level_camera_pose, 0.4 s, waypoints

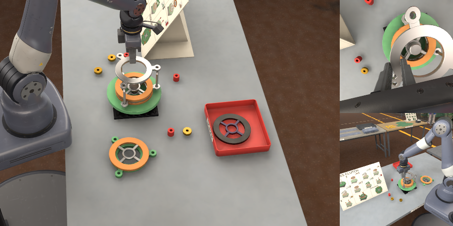R -58 1314 1325, 1 100 -1, 13 -1 -99, 20. Base. Camera 2277, 4 77 64, 100 -5 0
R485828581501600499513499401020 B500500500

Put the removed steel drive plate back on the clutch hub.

R485829581501600499513499401000
